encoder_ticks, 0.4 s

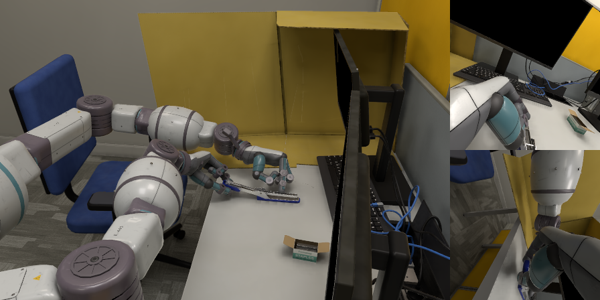R joints 140 -19 -92 86 34 -56 17, 658 556 39, 77 13 -63, -8 99 12, 11, tips 22 36 153, 23 80 155, 9 56 79. L joints -20 90 59 91 152 -25 -6, 814 579 33, 39 -76 -51, -92 -35 -18, 0, tips 30 -55 100, 26 -60 154, 9 -54 93. Torso joints 110. Camera 866 -420 671, -19 87 -46, 98 22 1
3638,1836,1006,3029,2432,1409,2239,11,22,36,153,23,80,155,9,56,79,1817,3067,2717,3088,3780,1759,1981,0,30,-55,100,26,-60,154,9,-54,93,110

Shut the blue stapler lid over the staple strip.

3677,1838,1034,3004,2488,1421,2202,0,22,45,150,25,71,153,9,55,80,1817,3067,2717,3087,3780,1759,1982,0,30,-55,99,26,-60,154,9,-54,93,110
